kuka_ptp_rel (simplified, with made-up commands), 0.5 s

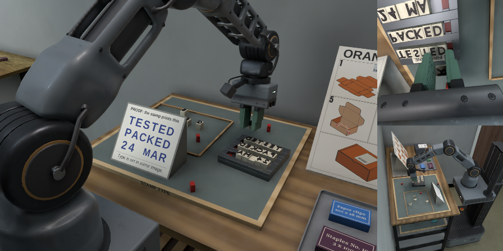R joints 11 44 81 -6 64 -3, 556 -111 86, -18 -6 -98, 8 99 -7, 19. Torso joints 513. Base. Camera -141 -353 469, 75 45 -47, 52 -86 0

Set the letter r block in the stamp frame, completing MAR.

PTP_REL {A1 6.76, A2 -5.14, A3 10.02, A4 20.52, A5 -3.70, A6 20.46}
GRIP(13.2)
